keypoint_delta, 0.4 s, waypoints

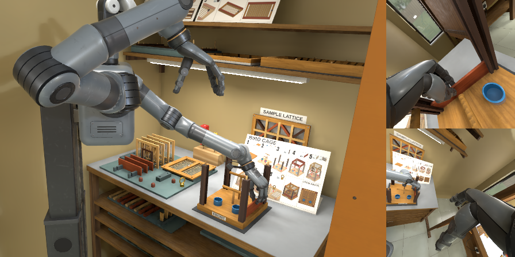R 20 147 875, 0 100 0, 98 0 21, 96, tips 17 -13 122, 29 106 123, 6 107 125, -18 107 121. L 315 678 1218, 4 100 -1, -75 4 67, 1, tips 17 -38 123, 24 -56 125, 6 -55 125, -13 -37 61. Camera 1588, 2 29 96, 100 -6 0

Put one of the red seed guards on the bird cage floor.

R501500500499500500499500500t500500500i500500500m500500500r500500500 L500501500495501505504500497t500504500i500497500m500497500r500500500
